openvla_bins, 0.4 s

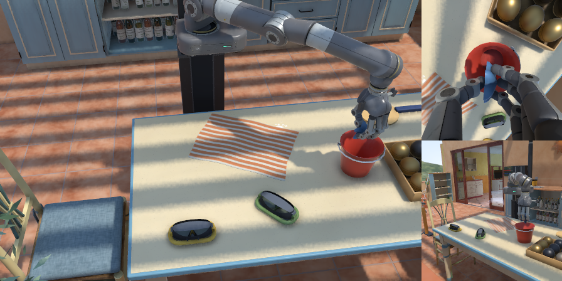R 562 -36 1512, 2 74 67, 45 60 -67, 21, tips 0 -23 174, 30 7 177, 0 21 176, -30 4 176. Camera 1203, -2 -74 -68

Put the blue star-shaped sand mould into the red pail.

131 146 145 123 133 123 10 128 130 127 128 127 128 128 127 128 128 128 128
